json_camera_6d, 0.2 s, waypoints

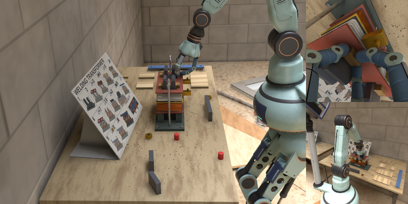R 121 -126 1741, -31 86 39, 41 50 -77, 19, tips 0 -23 147, 5 3 140, -21 12 146. Base. Camera 802, -4 -90 -43
{"arm": {"position": [0.121, -0.126, 1.741], "rotation": [0.858, 0.080, 0.508, 0.407, 0.498, -0.766], "gripper": 0.019, "thumb": [0.000, -0.023, 0.147], "index": [0.005, 0.003, 0.140], "middle": [-0.021, 0.012, 0.146]}, "base": [0.000, 0.000, 0.000]}

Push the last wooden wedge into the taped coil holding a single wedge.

{"arm": {"position": [0.121, -0.127, 1.741], "rotation": [0.857, 0.084, 0.508, 0.404, 0.502, -0.765], "gripper": 0.032, "thumb": [0.000, -0.031, 0.147], "index": [0.015, 0.009, 0.142], "middle": [-0.029, 0.017, 0.146]}, "base": [0.000, 0.000, 0.000]}
